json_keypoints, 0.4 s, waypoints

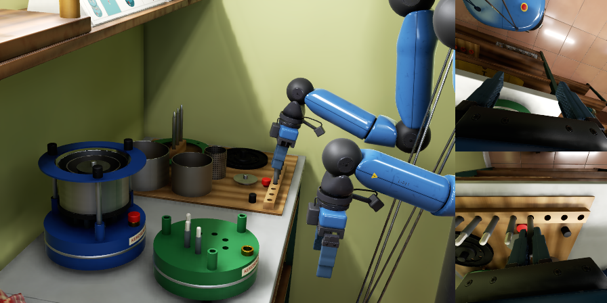R 372 -278 95, 21 1 -98, -5 100 0, 12. L 281 235 100, 6 0 -100, 0 100 0, 94. Base. Camera 429 1271 719, 5 -93 -36, -100 -8 5
{"right": {"points": [346.9, -279.2, 212.1, 372.6, -294.2, 94.8, 371.0, -262.6, 94.7]}, "left": {"points": [274.4, 234.7, 219.9, 281.6, 291.9, 100.2, 281.3, 177.9, 100.0]}, "base": [0.0, 0.0, 0.000]}

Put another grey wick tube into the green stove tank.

{"right": {"points": [364.7, -232.4, 256.2, 389.9, -240.1, 138.8, 388.0, -220.2, 138.7]}, "left": {"points": [274.5, 234.9, 220.0, 281.7, 292.1, 100.3, 281.3, 178.1, 100.1]}}
